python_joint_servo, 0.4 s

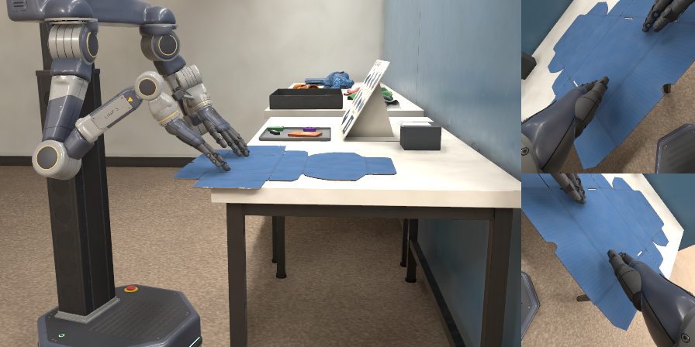R joints 76 19 -85 125 29 -95 -9, 364 -155 787, -12 -8 -99, 83 54 -14, 29, tips 55 104 74, 27 144 97, 4 152 103, -17 145 97, -40 121 87. L joints 57 27 -105 131 5 -104 53, 318 87 787, -15 0 -99, -99 5 15, 29, tips 56 -104 74, 26 -143 98, 3 -154 101, -18 -145 97, -40 -123 85. Torso joints 490. Base. Camera 1086 -1424 1090, -37 91 -21, 93 37 -1
right.servo_j([1.334, 0.340, -1.490, 2.173, 0.498, -1.665, -0.162])
right.gripper.move(0.029)
right.move_thumb(0.055, 0.104, 0.074)
right.move_index(0.027, 0.144, 0.097)
right.move_middle(0.004, 0.152, 0.103)
right.move_ring(-0.017, 0.145, 0.097)
right.move_little(-0.040, 0.121, 0.087)
left.servo_j([1.002, 0.477, -1.825, 2.283, 0.088, -1.814, 0.923])
left.gripper.move(0.029)
left.move_thumb(0.056, -0.104, 0.074)
left.move_index(0.026, -0.143, 0.098)
left.move_middle(0.003, -0.154, 0.101)
left.move_ring(-0.018, -0.145, 0.097)
left.move_little(-0.040, -0.123, 0.085)
torso.move(0.490)
base.move(0.000, 0.000, 0.000)

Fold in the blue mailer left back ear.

right.servo_j([1.244, 0.341, -1.487, 2.259, 0.485, -1.739, -0.087])
right.gripper.move(0.027)
right.move_index(0.027, 0.144, 0.096)
right.move_middle(0.004, 0.150, 0.106)
right.move_little(-0.039, 0.123, 0.085)
left.servo_j([0.910, 0.521, -1.479, 2.319, 0.289, -1.893, 0.721])
left.gripper.move(0.025)
left.move_thumb(0.056, -0.103, 0.075)
left.move_index(0.027, -0.145, 0.095)
left.move_middle(0.005, -0.147, 0.108)
